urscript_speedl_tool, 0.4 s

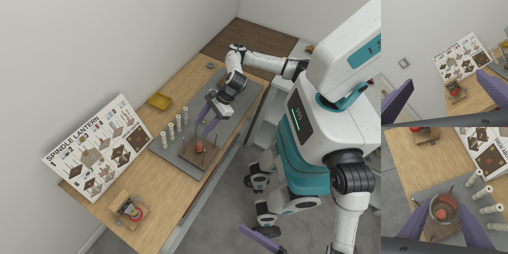R 58 773 543, -45 87 -21, -42 0 91, 57. L 135 697 82, -83 7 55, 53 40 75, 128. Base. Camera 1012, 1 82 58, 100 -2 0

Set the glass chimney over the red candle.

speedl(in_tool([-0.074, 0.001, 0.129, 0.01, 0.01, -0.02]), a=5) # right
rq_move(164) # right
speedl(in_tool([0.000, 0.000, 0.000, 0.00, 0.00, 0.00]), a=5) # left
rq_move(0) # left
set_base([0.000, 0.000, 0.000])
